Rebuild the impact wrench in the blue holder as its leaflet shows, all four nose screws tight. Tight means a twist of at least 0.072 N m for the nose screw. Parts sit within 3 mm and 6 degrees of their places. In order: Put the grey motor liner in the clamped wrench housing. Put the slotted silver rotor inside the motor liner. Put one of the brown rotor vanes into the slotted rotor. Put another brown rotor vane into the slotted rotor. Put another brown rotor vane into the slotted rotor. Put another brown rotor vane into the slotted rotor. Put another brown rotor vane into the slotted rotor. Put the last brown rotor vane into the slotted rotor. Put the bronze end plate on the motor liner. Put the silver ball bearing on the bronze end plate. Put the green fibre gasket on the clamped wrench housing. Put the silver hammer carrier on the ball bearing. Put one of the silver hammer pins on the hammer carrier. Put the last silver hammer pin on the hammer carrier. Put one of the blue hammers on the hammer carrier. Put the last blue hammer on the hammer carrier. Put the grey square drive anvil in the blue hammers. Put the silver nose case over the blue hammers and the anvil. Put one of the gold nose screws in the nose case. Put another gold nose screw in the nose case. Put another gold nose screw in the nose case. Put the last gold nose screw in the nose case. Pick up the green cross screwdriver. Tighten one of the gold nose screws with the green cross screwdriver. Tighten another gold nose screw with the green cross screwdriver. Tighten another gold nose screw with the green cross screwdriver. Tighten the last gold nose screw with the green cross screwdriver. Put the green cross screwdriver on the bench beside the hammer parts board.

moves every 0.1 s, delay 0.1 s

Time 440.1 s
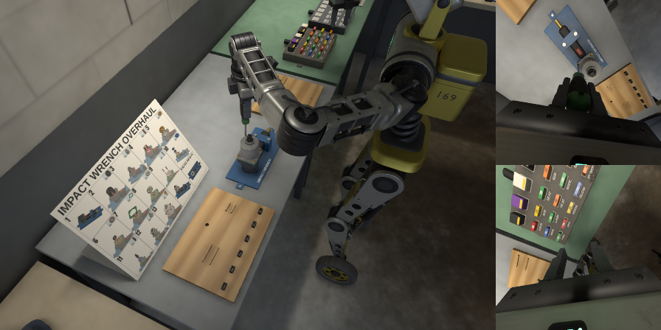C552 R594684579500600500596500526046e666633571 L498671432502600500503500400031e526622366

L500502500500555500500
L500502501500555500500
L500501500501554500500e499500502
L500502500501554500500
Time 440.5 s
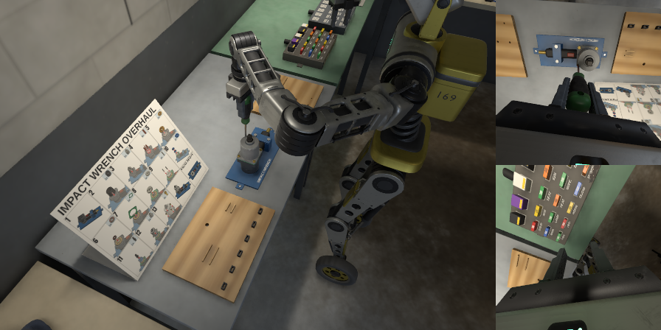C552 R594684579500600500596500526046e666633571 L498672432502600498428500430031e525622367

L500502500501555500500
L500501500500555499500
L499501501500554499500
L500502500500554499500e500500500
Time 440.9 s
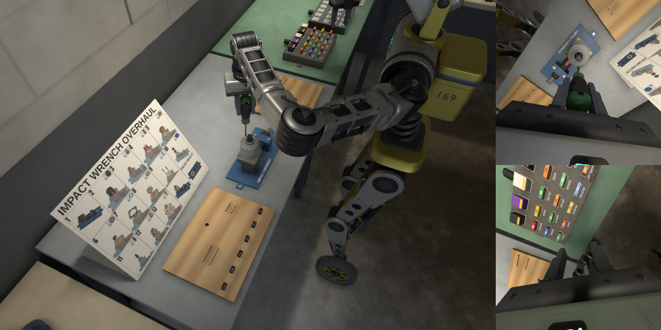C552 R594685579500600500596500526046e666633571 L498672432500600498400501507031e525624367

L500502500501554500500
L500502500500554500500
L500502501500554499500
L500502501500555499500
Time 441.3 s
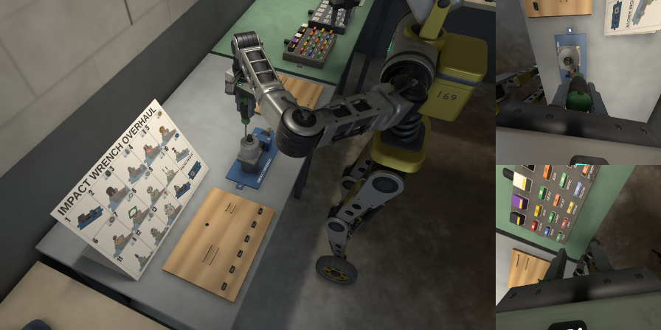C552 R595684579500600500596500526046e666633571 L498672432499600498437501578031e525624367

L500502500500551499500
L500502500500532500500e501498499
L500502500500512500500
hold
